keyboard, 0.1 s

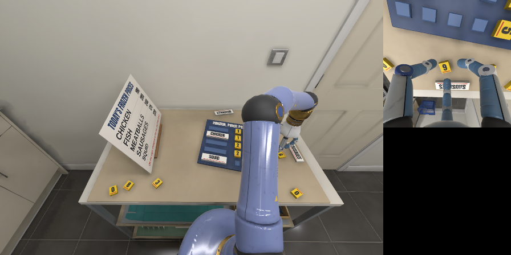R 424 603 471, -2 100 -6, 54 6 84, 48, tips 0 -32 146, 27 16 147, -28 16 146. Base. Camera 682, 0 71 70, 100 0 0

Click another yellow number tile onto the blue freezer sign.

> d7 f7 s3 i1 q4
